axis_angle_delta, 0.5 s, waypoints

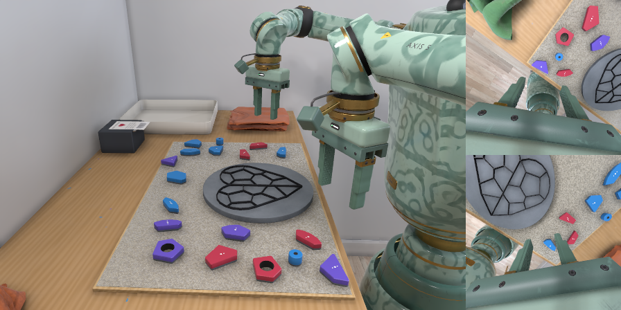R 463 -144 170, 0 0 -100, 78 -62 0, 43. L 361 280 181, -1 0 -100, 43 -90 0, 67. Base. Camera 504 759 454, 5 -91 -41, -100 -5 -1

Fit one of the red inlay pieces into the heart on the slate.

right position: 2.2 -1.8 -4.9; rotation: 0.00 0.00 -1.00 46.7
left position: -0.1 0.5 -3.7; rotation: 0.00 -0.02 1.00 9.1; gripper: 6.7
